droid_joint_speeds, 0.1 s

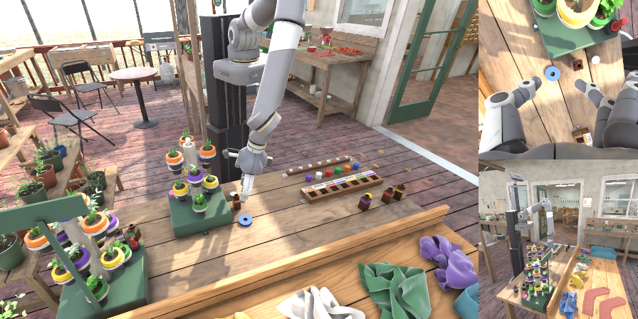R joints 13 58 -23 109 14 23 169, 426 -312 934, -15 -17 -97, -76 64 1, 64, tips 0 -45 176, 30 124 158, 0 42 178, -30 124 157. Torso joints 995. Base. Camera 965 -741 1520, -66 51 -55, 62 78 -2

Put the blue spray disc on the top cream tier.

[0.10, 0.51, -0.05, -0.45, 1.07, 0.19, -0.46, 0.57, 0.000, 0.000, 0.000, 0.000, 0.000, 0.000, 0.000, 0.000, 0.000, 0.000, 0.000, 0.000, -0.001, 0.000, 0.000, 0.00]
